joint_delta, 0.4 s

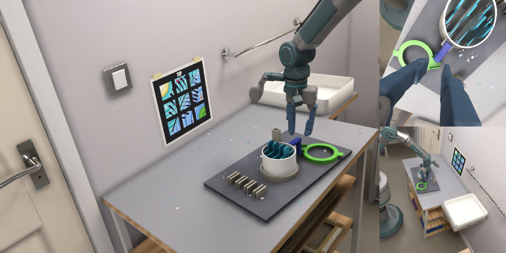R joints 32 30 105 4 43 54, 499 -274 106, 5 2 -100, 100 3 5, 32. Torso joints 138. Camera 242 640 619, 52 -73 -44, -85 -51 -17

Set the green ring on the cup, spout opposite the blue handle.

R525527481533485221508
